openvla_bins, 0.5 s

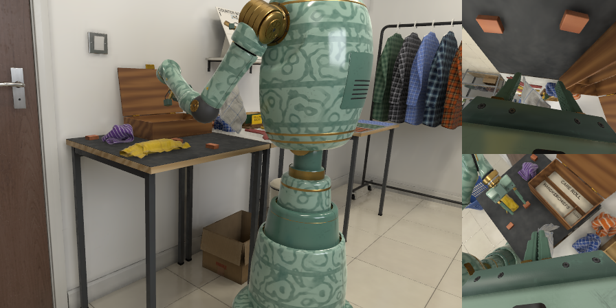R -4 -401 1584, -56 83 0, -33 -22 92, 2. L -152 -171 1477, 39 64 66, -71 -25 66, 70. Base. Camera 1094, 4 -97 -22

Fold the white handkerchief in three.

135 124 121 130 67 117 7 126 124 128 133 127 115 162 128 128 128
